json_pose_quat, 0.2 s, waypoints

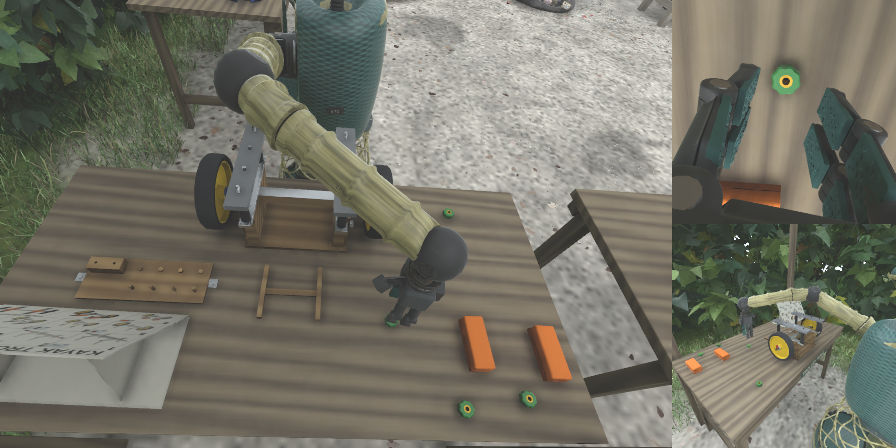R 911 83 114, 0 -1 -100, -96 29 0, 47. Base. Camera 1142 -130 768, -57 11 -82, 9 99 8
{"arm": {"position": [0.911, 0.083, 0.114], "rotation": [0.005, 0.598, -0.802, 0.006], "gripper": 0.047}, "base": [0.000, 0.000, 0.000]}

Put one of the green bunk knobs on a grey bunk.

{"arm": {"position": [0.909, 0.085, 0.074], "rotation": [0.001, 0.600, -0.800, 0.005]}, "base": [0.000, 0.000, -0.001]}
